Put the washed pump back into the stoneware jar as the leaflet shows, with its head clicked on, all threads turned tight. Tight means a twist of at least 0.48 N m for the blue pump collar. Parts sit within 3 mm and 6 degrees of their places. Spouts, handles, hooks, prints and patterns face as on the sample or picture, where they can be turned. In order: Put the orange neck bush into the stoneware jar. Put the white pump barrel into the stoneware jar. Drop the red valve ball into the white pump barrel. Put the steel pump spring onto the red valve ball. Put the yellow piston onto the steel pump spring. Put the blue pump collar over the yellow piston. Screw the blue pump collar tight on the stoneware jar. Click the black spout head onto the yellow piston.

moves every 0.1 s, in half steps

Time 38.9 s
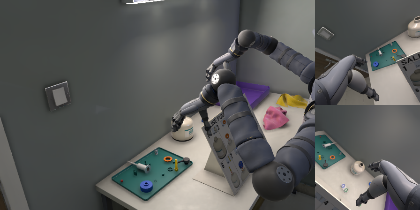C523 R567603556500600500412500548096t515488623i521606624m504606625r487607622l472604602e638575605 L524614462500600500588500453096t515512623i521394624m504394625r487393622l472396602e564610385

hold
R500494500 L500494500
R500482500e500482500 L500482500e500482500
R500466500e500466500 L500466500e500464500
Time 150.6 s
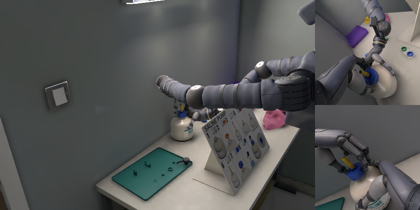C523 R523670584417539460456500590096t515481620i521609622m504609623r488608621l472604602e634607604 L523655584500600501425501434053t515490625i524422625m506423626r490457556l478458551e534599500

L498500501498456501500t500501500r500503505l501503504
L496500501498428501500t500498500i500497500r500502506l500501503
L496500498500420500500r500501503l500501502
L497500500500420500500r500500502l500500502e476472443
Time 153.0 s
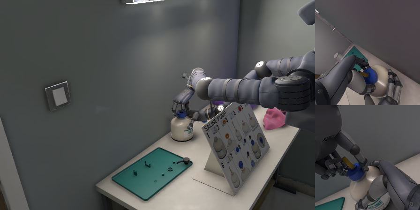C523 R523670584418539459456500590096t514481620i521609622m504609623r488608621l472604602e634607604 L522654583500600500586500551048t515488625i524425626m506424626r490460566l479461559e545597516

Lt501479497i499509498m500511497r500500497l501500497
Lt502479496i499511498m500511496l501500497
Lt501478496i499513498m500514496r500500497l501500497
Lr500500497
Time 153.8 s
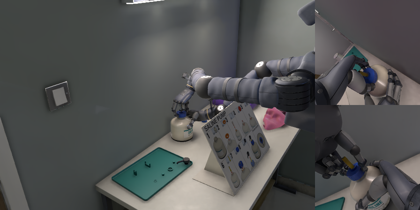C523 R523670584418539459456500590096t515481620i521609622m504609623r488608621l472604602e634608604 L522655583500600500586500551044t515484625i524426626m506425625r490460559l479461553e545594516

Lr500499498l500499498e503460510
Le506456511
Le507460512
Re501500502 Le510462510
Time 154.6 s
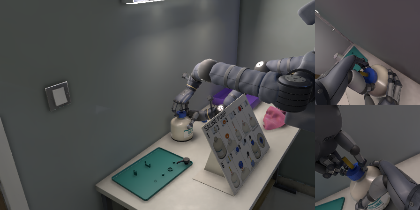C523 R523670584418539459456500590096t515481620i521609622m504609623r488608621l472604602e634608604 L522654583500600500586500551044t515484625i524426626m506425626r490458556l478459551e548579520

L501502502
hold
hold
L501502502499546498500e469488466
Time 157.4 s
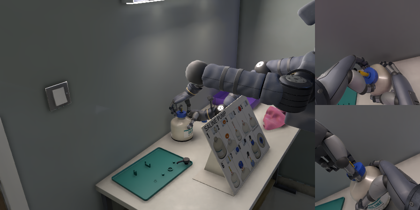C523 R523670584418539459456500590096t514481620i521609622m504609623r488608621l472604602e634608604 L522655583500600499596499472051t515487625i523420626m506422626r490460566l479461560e534575502

Li500505500m500505500
Li500506500m500501500
Li500506500
Lt501491499i500504499m500505499r500500499
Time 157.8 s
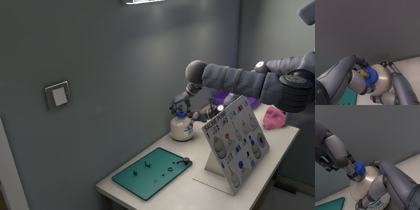C523 R523670584418539459456500590096t514481620i521609622m504609623r488608621l472604602e634607604 L521655583500600499596499472049t515488625i524425626m506424626r490460566l479461560e534575502

Lt502476496i499511497m500512496r500500497l500500498
Lt503462490i498518495m499518494
Lt503461488i498521494m499519493r500500497l501500497
Lt504460488i498522494m499520493r500500497
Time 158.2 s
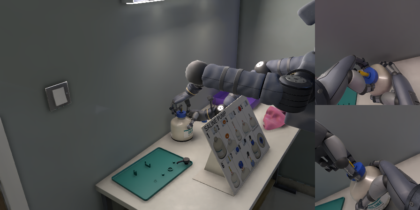C523 R523670584418539459456500590096t514481620i521609622m504609623r488608621l472604602e634608604 L522655582500600499596499472044t514484624i524426625m506427625r490460563l479461558e534575502

Li498523494m500520493l501499497
Lr500500497
Lt504468492i497519496m500516495l500500498
Li497518496r500499497l500500498
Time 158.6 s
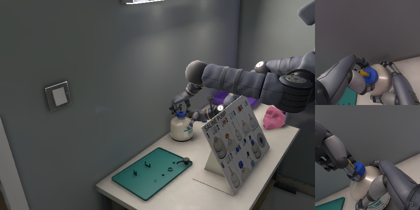C523 R523670584418539459456500590096t515481620i521609622m504609623r488608621l472604602e634608604 L521655582501600499596499472044t514485624i524426626m506427625r490460560l479460554e534575502

Rt496515503i499483504m501493501r501492502 L502500503500506500500t505462488i497521494m499519493l500500498
Rt496526505i499476505m501489502r501490502 L501500502500528500500t505460488i497523494m500520493r500499497l500499498
Rt496528505i499475505m501488502 L501500502500552500500r500499498l500499498
L501502502500562500500t503463489i498521494m500518493
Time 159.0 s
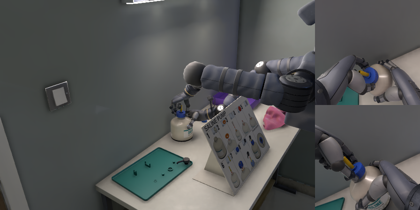C523 R523670584417539460456500590096t514481620i522608622m505608624r488607621l472604602e634607604 L521655583500600499586499448043t515485624i524426626m506427625r490458557l478459552e531575497

Rt497529505 L503502500502564499500t502467491i498519495m500516494r500499499l500499499e480500457
L503502500502566499500t502466490i498520495m500517494r500499499
L503502500500566500500t502462488i498522494m500519493
L506502501500566500500t500461488i498523494m500520493e490500470
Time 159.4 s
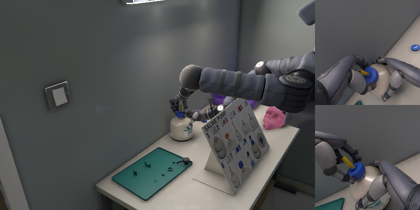C523 R523670584417539460457500590096t515481620i522608622m505609624r488608621l472604602e634607604 L521655583500600499552499414043t521484624i523425626m506427625r490458556l478458551e528575489

L507504500500566500500
L507504500500562500500t494462488i498525493m500519493
L510504500502560499500
L510504500500544497500t487462488i500526493
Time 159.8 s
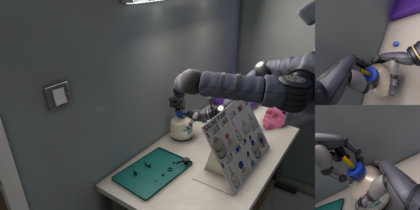C523 R523670584417539461458500591096t516482621i522609622m505609623r488608621l472604602e634607604 L520655583499600500513500401040t529482624i520424626m504430625r490458556l478458551e526578485

L510504497499522498500t484463488
Lt481463488m502516494
Lt480463487
L513504497499508498500t479463487
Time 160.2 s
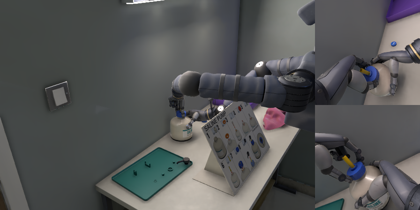C523 R523670584416539462458499591096t517482621i522610622m505610623r488608621l472604602e634607604 L520655583499600500510500400040t529482624i521424626m505430625r490458556l478458551e526580484

L513506497499514498500
Rt494527504i499472505r502489503 L513506497499524498500
L513504497499524498500
hold
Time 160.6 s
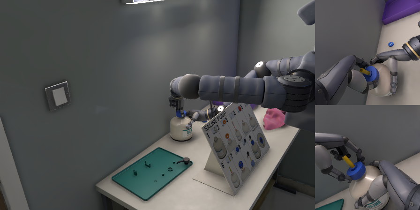C523 R523670584416540463459499591096t517482621i522610622m505610623r489608621l472604602e634607603 L520655583499600501502501400040t528482624i521424626m505430625r490458556l478458551e526582484

hold
Rt493527503i499473505r501488503 Lt485465489i501525493m501515494
Rt492519503i499477505m500489502r501489503 Lt494485498i501511499m501507498
Rt493515502i499481505m500491502r501490503 Lt500501500i500499500m500499500
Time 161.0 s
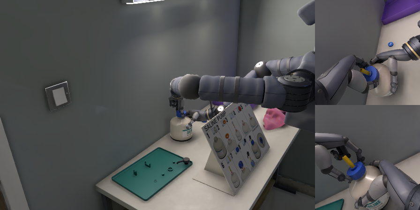C523 R523669584416540462459499591096t517482621i522610622m505610623r489609621l472604602e634607603 L520655583499600501501501400041t530482624i521423626m504429625r490458556l478458551e526582484

Rt494512502i499483505m500492502r501491502 L513506498t499502500i500498500m500498500
Rt494510501i499485504m500493501 Lt497503500i500498500m500497500
R500502503t495508501i499486504m500494501r500492502 Lt498504500i500497500m501496500
Rt496508501i499488504m500495501r500493502 Lt494508500i501493500m501489500r500502502l500501501
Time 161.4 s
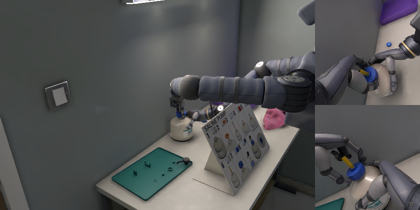C523 R523670584417539460457500590096t515481620i522609622m505609624r489608621l472604602e634608604 L521655583499600501498501400049t528486624i520419626m504425625r490458556l478458551e526583483

Rt496508501i499489503 Lt491506501i502495500m502488500r500502506l500501503
Rt496507501r500494501 Lt490503501i503499500m502491500r500500505
Ri499490503m500497501 Lt492500500m502498500r500500504l501502506
Rt497507502 Lt495499500m501502500l501501503
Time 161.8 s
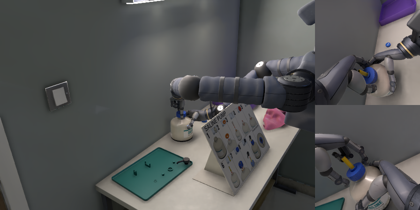C523 R523670584417539460456500590096t514480619i522608622m505609624r488607621l472604602e634608604 L522655583500600500498500400060t517490624i523416626m506415625r490459562l478461556e526583484

Ri499491503m500497500r500496501 Lr500500502l500500503
Rt498507502 Lr500500502l500500502
hold
Lr500500502
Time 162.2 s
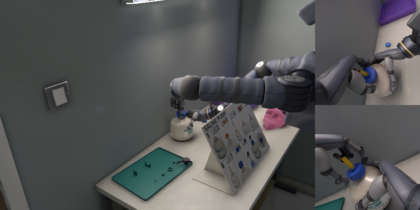C523 R523670584417539459456500590096t514480619i522608623m505609623r488607621l472604602e634608604 L522655583500600500498500400058t516490625i523417626m506417625r490459564l478461558e526583484

Ll501500501
L500490500r500500502
L500476500498500501500r500501501
L500450500e500466497
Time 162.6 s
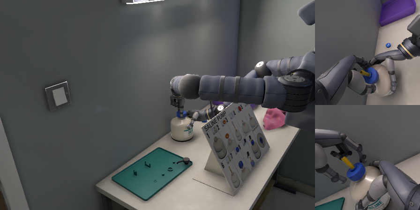C523 R523670584417539459456500590096t514480619i522608623m505609623r488607621l472604602e634608604 L522652583500600499497499400058t516490625i523417626m506417625r490460566l479461559e525582483

L500426500e500458490
L500418500e501458492
L500424500
L500444503
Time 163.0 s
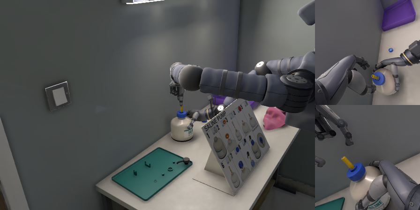C523 R523670584417539459456500590096t514480619i522608623m505609623r488607621l472604602e634608604 L522635583499600500498500400058t516490625i523417626m506417625r490460566l479461559e526573481

L500464503
L501482502
hold
hold
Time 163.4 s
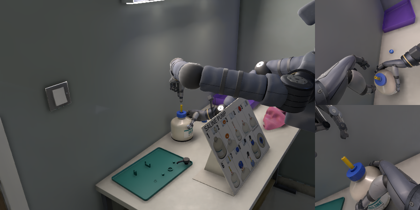C523 R523670584417539459456500590096t514480619i522608623m505609623r488607621l472604602e634608604 L522631583499600499498499400058t516490625i523417626m506417625r490460566l479461559e526571481

Rt499507502i498491503r501496501
hold
hold
L498502501
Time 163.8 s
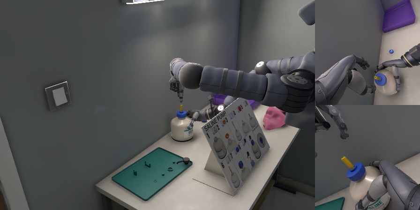C523 R523670584417539459456500590096t514480619i522609623m505609623r488607621l472604602e634608604 L522631583499600499498499400058t516490625i523417626m506417625r490460566l479461559e526571481

hold
hold
hold
L498502497
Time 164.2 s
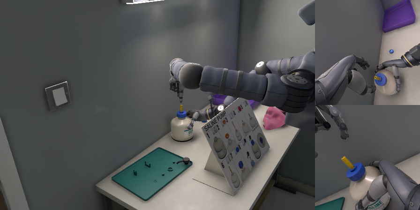C523 R523670584418539459456500590096t514480619i522609623m505608623r488607621l472604602e634608604 L522632583499600499498499400058t516490625i523417626m506417625r490460566l479461559e526571481

L493504480497504500500
L484508457496508501500e492502466
L477514430494514502500e489502446
L477516407492520503500e489504426
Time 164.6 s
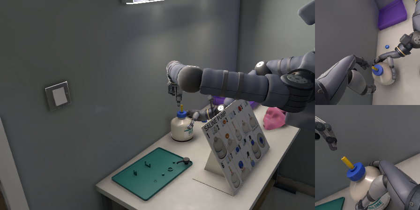C523 R524670584418539459456500590096t514480619i522608623m505608623r488607621l472604602e634608604 L518634571498600496490496401058t516490625i523417626m506417625r490460566l479461559e524572474

L480518387493524500500e491506412
L487520377494528499500e496506400
L494520374496532498500e503512395
L505518375498534497500e510516397
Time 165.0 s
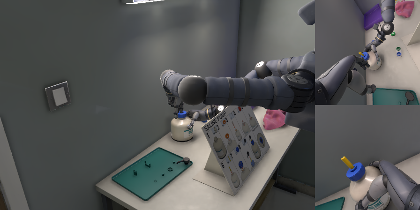C523 R523670584418539459456500590096t514479619i522608623m505608623r488607621l472604602e634608604 L516638544497600493468493405058t516490625i523417626m506417625r490460566l479461559e523574452

Rt500507502i498491502r500496501 L514514383502532496500e516516399
L522510397504530495500e521516409
L524508416506526495500e521514426
L523506437506520495500e519512445
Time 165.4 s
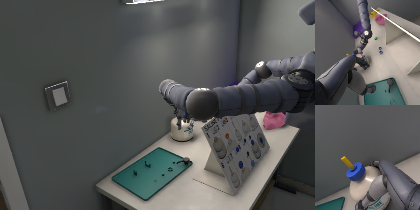C523 R523670584418539459456500590096t515479619i521608622m505608623r488607621l472604602e634608604 L521640523499600499449498414058t516490625i523417626m506417625r490460566l479461559e528577432

L517504459505514496500
L508502481502508499500
hold
hold
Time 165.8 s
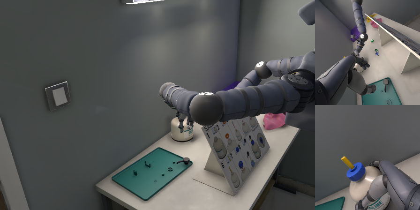C523 R523670584418539459456500590096t515479619i521608622m505608623r488607621l472604602e634608604 L523640519499600500445500417058t516490625i523417626m506417625r490460566l479461559e530578427

hold
L500500500
Rt498505501i499496501m500499500r500498501 L498504501t499495500i500503500m500505500
R499500506t500501500i500499500m500499500r500499500 L495512506
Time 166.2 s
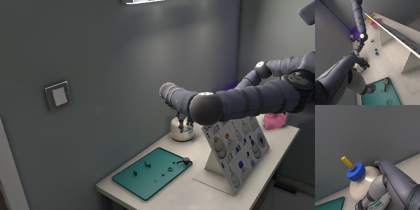C523 R523670584418539459456500590096t515479618i521608622m505608623r488607622l472604602e634608604 L522641519500600500445500417054t515488625i523418626m506419625r490460566l479461559e530579427

R502500506t500499499i500501499m500501499r500501499l500501499 L487526512i500504500m500505500
Rt500498499i500503499m500503499r500503498l500503498 L481546517499500498500t500496500i500505500m500503500
R505500506t500497499i500504498m500505498r500504498l500504497 L477562520t500498500i500501500
R513496510t501495497i500507496m500509495r500509495l500509494 L479570519t501493499i500503499m500504499r500500499l500500499e487518535
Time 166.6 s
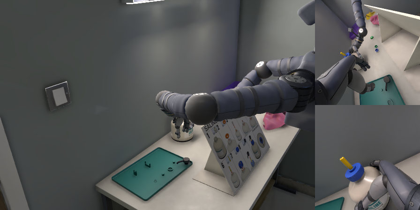C523 R524670585417539460456500590096t515476617i521611621m505612622r488610619l472607600e635608604 L518652523501600499445500417046t515484625i523422626m506423625r490460566l479461559e527581433

R525494513t501488490i500516489m500514490r500514490l499514488 L485570514t500500499m500501500r499500500l500500501e489520531
R539494518t498489489i500516488m499516488r500517487 L493570508t500499500r500500501e493522523
R546494520t499493491i500512490l498510489 L502568499t500502500r500500501l500500501e495520516
R547494522t499498497i500506495m499506495r499508493 L510562493
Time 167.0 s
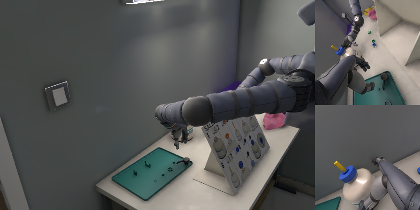C523 R533668589417539460456500590096t515464606i522628608m504629610r488628606l471620589e641606609 L517667524500600499445500417043t515482624i523424625m506424625r490460566l479461560e525586439

R543494520l498506493 L516554488
R532496516m500501499 L523546480502500499500
R520498510r500501500 L524536479
Rl499502497 L521522484
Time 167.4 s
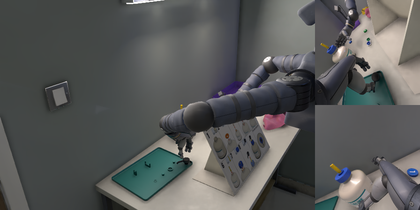C523 R539668592417539459456500590096t515464606i522630607m504630608r487631604l470623586e648604613 L522677520501600500445501417044t515483624i523424625m506424625r490460566l479461560e526590437

L513512490
R500500500
hold
hold
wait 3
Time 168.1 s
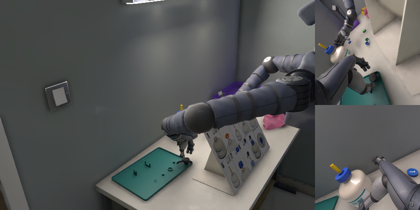C523 R539668592418539459456500590096t515464606i522630607m504630608r487631605l470623586e648604614 L523678519501600500445501417044t515483624i523424625m506424625r490460566l479461560e526590436

hold
L502498499
hold
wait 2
L500508500
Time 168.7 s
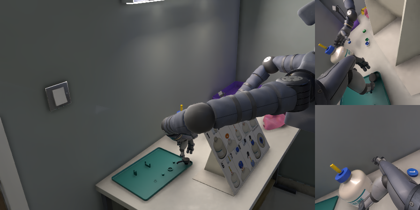C523 R539668592418539459456500590096t515464606i522630607m504630608r487631605l470623586e648604614 L523677519501600500445501417044t515483624i523424625m506424625r490460566l479461560e526590436

L500516500
L502522499500500503500
L500524497
L500522497
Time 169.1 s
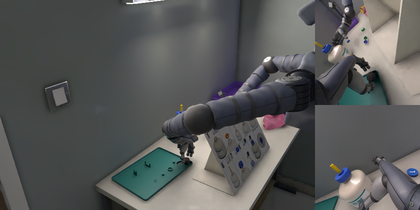C523 R539668592418539459456500590096t515464606i522630607m504630608r487631605l470623586e648604614 L523682519500600500445500417044t515483624i523424625m506424625r490460566l479461560e526592437

L500514500
hold
hold
Lt500496500i500503500m500504500
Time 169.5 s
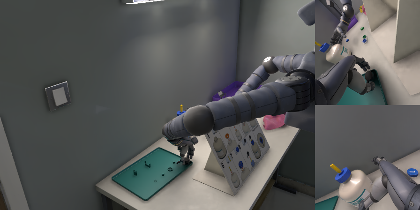C523 R539668592418539459456500590096t515464606i522630607m504630608r487631605l470623586e648604614 L523684519500600500445500417044t515483624i523424625m506424625r490460566l479461560e526593437

Lt500495500i500504500m500505500
Li500504500m500505500
Lt500496500i500504500m500505500
Li500504500m500505500
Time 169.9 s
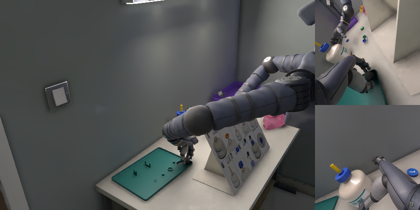C523 R539668592418539459456500590096t515464606i522630607m504630608r487631605l470623586e648604614 L523684519500600500445500417032t515477624i523429625m506431625r490460566l479461560e526593437

Lt500497500i500504500m500505500
Lt500497500i500504500m500505500
Lt500501500i500504500m500500499
Li500504500m500500499
